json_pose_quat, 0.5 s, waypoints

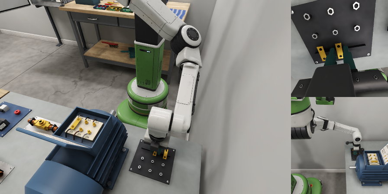R 632 326 27, 0 0 -100, 10 -100 0, 21. Base. Camera 928 402 664, -64 -27 -71, -39 92 0
{"arm": {"position": [0.632, 0.326, 0.027], "rotation": [0.000, 0.999, 0.048, 0.000], "gripper": 0.021}, "base": [0.000, 0.000, 0.000]}

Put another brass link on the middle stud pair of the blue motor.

{"arm": {"gripper": 0.000}}
